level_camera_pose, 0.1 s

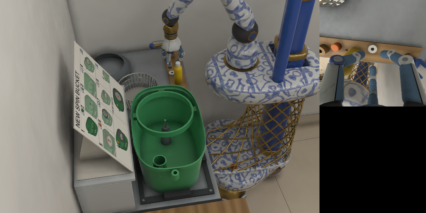R 2 1302 1538, 0 100 -1, 26 1 97, 41, tips 0 -28 146, 25 14 147, -24 15 147. Base. Camera 1386, -3 72 69, 100 4 0
R501825635500600499526501597041t500500500i500500500m500500500 B500500500

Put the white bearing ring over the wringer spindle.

R501829634500600499526501597041m500501500
